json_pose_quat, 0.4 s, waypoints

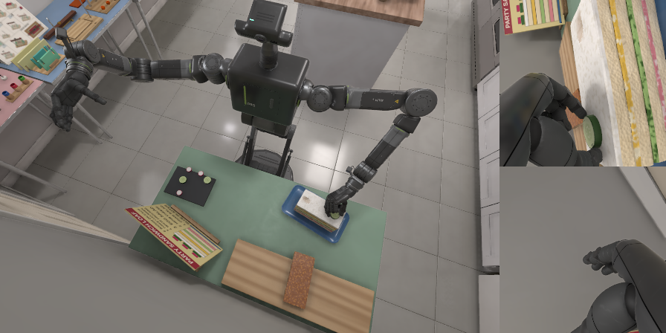R 476 -379 1474, 43 88 -18, 90 -43 5, 96, tips 15 -12 123, 21 106 124, 4 106 125, -13 107 122, -28 104 102. L 325 449 960, 64 30 -71, -43 90 0, 25, tips 15 -19 125, 15 -74 125, 6 -44 73, -10 -40 65, -22 -40 59. Base. Camera 684 214 1993, -38 -17 -91, -37 93 -2
{"right": {"position": [0.476, -0.379, 1.474], "rotation": [0.326, -0.640, -0.422, -0.554], "gripper": 0.096, "thumb": [0.015, -0.012, 0.123], "index": [0.021, 0.106, 0.124], "middle": [0.004, 0.106, 0.125], "ring": [-0.013, 0.107, 0.122], "little": [-0.028, 0.104, 0.102]}, "left": {"position": [0.325, 0.449, 0.960], "rotation": [0.373, -0.205, 0.901, 0.083], "gripper": 0.025, "thumb": [0.015, -0.019, 0.125], "index": [0.015, -0.074, 0.125], "middle": [0.006, -0.044, 0.073], "ring": [-0.010, -0.040, 0.065], "little": [-0.022, -0.040, 0.059]}, "base": [0.000, 0.000, 0.000]}

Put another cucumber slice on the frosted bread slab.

{"right": {"rotation": [0.326, -0.640, -0.422, -0.553]}, "left": {"position": [0.325, 0.448, 0.964], "gripper": 0.029, "thumb": [0.015, -0.017, 0.125], "index": [0.015, -0.077, 0.125], "middle": [0.006, -0.044, 0.074], "ring": [-0.010, -0.040, 0.066]}}
